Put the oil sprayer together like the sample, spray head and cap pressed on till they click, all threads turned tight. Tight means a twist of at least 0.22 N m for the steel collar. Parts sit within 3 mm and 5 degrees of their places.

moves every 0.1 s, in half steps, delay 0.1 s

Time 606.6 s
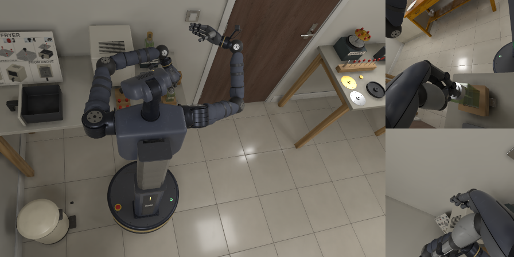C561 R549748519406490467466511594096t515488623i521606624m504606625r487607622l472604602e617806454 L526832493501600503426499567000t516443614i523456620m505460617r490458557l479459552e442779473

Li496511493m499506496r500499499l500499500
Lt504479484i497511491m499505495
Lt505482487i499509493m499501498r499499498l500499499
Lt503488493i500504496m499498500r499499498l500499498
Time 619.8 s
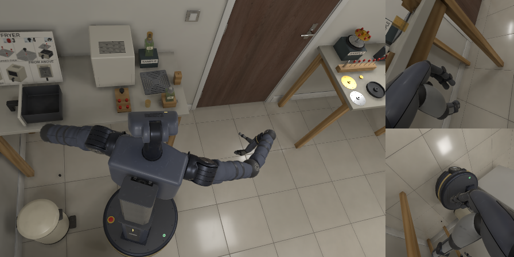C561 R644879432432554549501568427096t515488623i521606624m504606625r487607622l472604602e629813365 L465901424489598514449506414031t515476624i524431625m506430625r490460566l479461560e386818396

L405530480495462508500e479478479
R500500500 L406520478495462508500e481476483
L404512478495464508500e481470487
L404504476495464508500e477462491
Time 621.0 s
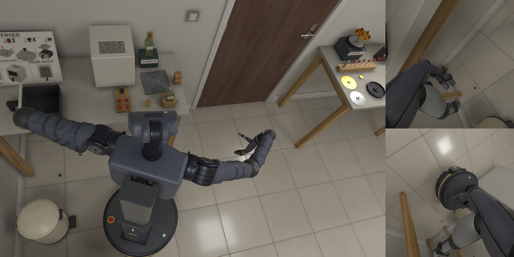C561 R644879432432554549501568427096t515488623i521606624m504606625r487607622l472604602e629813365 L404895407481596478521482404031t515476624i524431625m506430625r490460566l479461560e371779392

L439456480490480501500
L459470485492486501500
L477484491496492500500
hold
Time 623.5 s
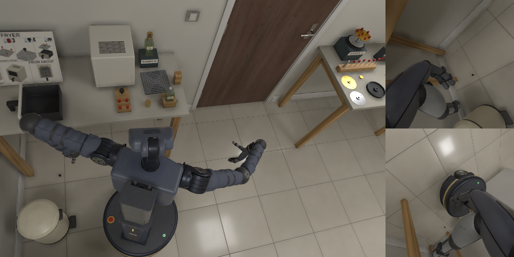C561 R644913432432554549501568427096t515488623i521606624m504606625r487607622l472604602e629845366 L390919402486594468537475410031t515476624i524431625m506430625r490460566l479461560e372794394

R500544500e500544500 L500544500e500544500
R500544498e500544500 L500542498e500544500
R500542500e500544500 L500544498e500544500
R500542500e500544500 L500542500e500542500
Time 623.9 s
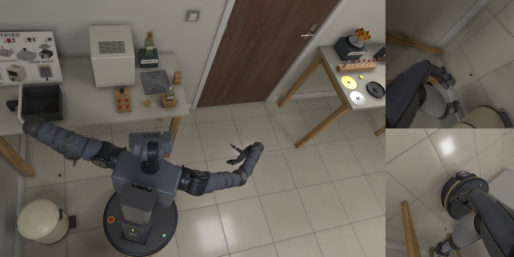C561 R644923432432554549501568427096t515488623i521606624m504606625r487607622l472604602e629854366 L390928402486594468537475411031t515476624i524431625m506430625r490460566l479461560e372803394

R500544500e500544500 L500544500e500544500
R500544500e500544500 L500544500e500544500
R500542500e500542500 L500542500e500542500
R500542500e500542500 L500542500e500542500
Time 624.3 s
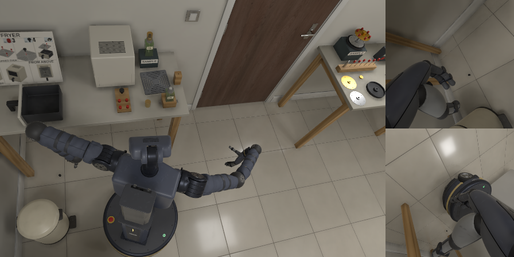C561 R644932432432554549501568427096t515488623i521606624m504606625r487607622l472604602e629864366 L390938402486594468537475411031t515476624i524431625m506430625r490460566l479461560e372813394

R500544500e500542500 L500544500e500544500
R500544500e500544500 L500544500e500544500
R500542500e500544498 L500542500e500542500
R500540500e500544498 L500540500e500540500
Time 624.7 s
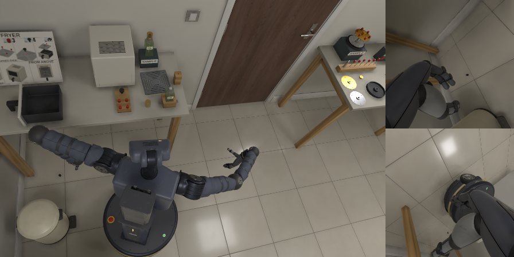C561 R644942432432554549501568427096t515488623i521606624m504606625r487607622l472604602e629873366 L390947402486594468537475410031t515476624i524431625m506430625r490460566l479461560e372822394

R500542500e500542500 L500542500e500542500
R500544500e500542500 L500544500e500544500
R500544500e500544500 L500544500e500546500
R500542500e500544500 L500544500e500544500
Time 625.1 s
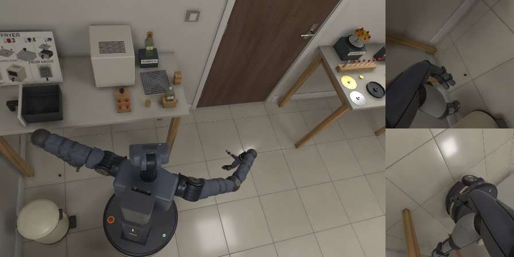C561 R644951432432554549501568427096t515488623i521606624m504606625r487607622l472604602e629882366 L390957402486594468537475411031t515476624i524431625m506430625r490460566l479461560e372831394

R500540500e500542498 L500540500e500542502
R500542500e500542500 L500540500e500540500
R500540500e502542498 L500538500e500538500
R500534500e504540494 L500534500e502534502
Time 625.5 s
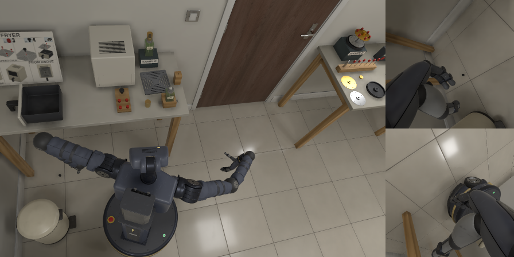C561 R644960432432554549501568427096t515488623i521606624m504606625r487607622l472604602e629892366 L390966402486594468537475410031t515476624i524431625m506430625r490460566l479461560e372840394

R500526500e504534494 L500526500e502526502
R500518498e502522498 L500518500
R500510500e500510500 L500512500
hold
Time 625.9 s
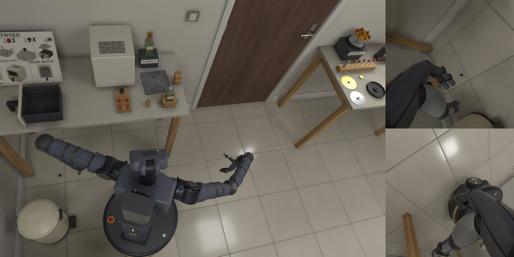C561 R644965432432554549501568427096t515488623i521606624m504606625r487607622l472604602e630899365 L390971402486594468537475411031t515476624i524431625m506430625r490460566l479461560e373846394

R500502500
hold
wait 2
R500504500 L500504500
R500510500e498510500 L500508500e500510500
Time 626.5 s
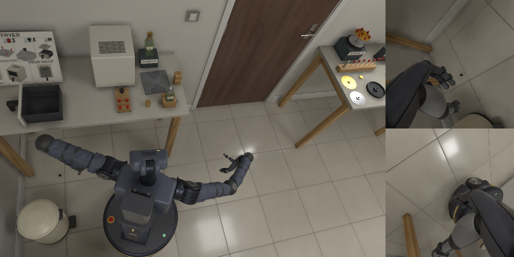C561 R644965432432554549501568427096t515488623i521606624m504606625r487607622l472604602e630899365 L390971402486594468537475410031t515476624i524431625m506430625r490460566l479461560e373847394

R500516500e500518500 L500516500e500516500
R500524500e500524498 L500524500e500524500
R500530500e500530500 L500530500e500530500
R500536500e500538500 L500536500e500536500
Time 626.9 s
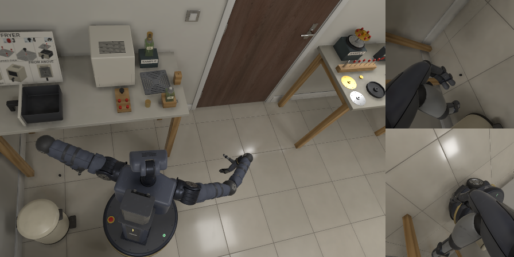C561 R644968432432554549501568427096t515488623i521606624m504606625r487607622l472604602e629902365 L390974402486594468537475410031t515476624i524431625m506430625r490460566l479461560e373850394

R500544500e500542500 L500544500e500544500
R500550500e498546502 L500550500e500550500
R500554500e496548506 L500554500e498556500
R500550500e496544504 L500548500e498550500
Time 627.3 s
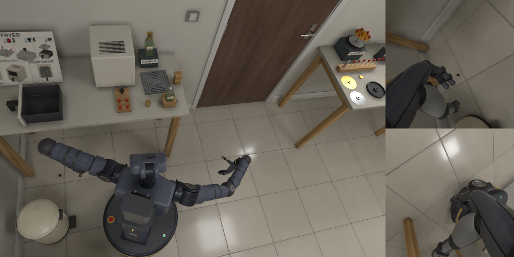C561 R644978432432554549501568427096t515488623i521606624m504606625r487607622l472604602e629911365 L390984402486594468537475411031t515476624i524431625m506430625r490460566l479461560e373860394

R500542500e500540500 L500542500e500542500
R500538500e502540498 L500538500e500540500
R500540500e500542498 L500540500e500540500
R500542500e500542500 L500542500e500542500
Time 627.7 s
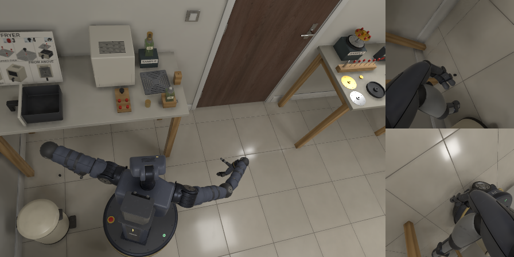C561 R644988432432554550501568427096t515488623i521606624m504606625r487607622l472604602e629921366 L390994402486594468537475410031t515476624i524431625m506430625r490460566l479461560e372869394

R500544500e500544500 L500544500e500544500
R500544500e500544500 L500544500e500546500
R500542500e500544498 L500542500e500542500
R500542500e500544500 L500542500e500544500
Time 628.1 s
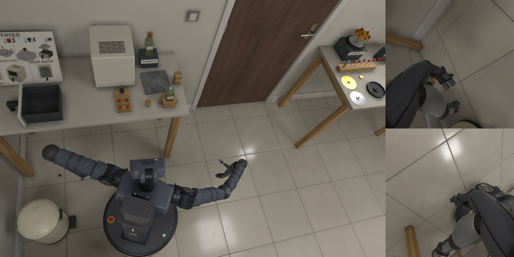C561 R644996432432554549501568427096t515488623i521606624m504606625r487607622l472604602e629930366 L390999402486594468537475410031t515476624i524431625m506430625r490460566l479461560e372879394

R500544500e500544500 L500546500e500546500
R500544500e500544500 L500544500e500544500
R500544500e500544500 L500544500e500544500
R500542500e500542498 L500542500e500542500
